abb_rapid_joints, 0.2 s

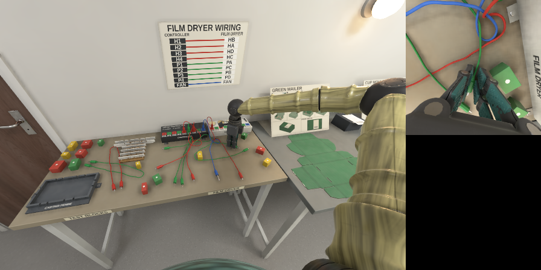R joints 118 55 47 103 102 69 -7, 728 -383 22, -2 -2 -100, 72 -69 0, 13. Torso joints 599. Base. Head -17 38. Camera 133 -26 611, 75 -23 -61, -29 -96 0
MoveAbsJ [118.3,55.3,46.6,102.9,101.7,69.4,-6.8], vmax, fine, tool0;
g_MoveTo 12.7;
Set_torso [599.3];
Set_base [0.0,0.0,0.0];
Set_head [-16.9,37.9];

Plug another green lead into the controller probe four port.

MoveAbsJ [119.1,55.4,46.7,103.1,102.1,70.1,-6.8], vmax, fine, tool0;
g_MoveTo 0.0;
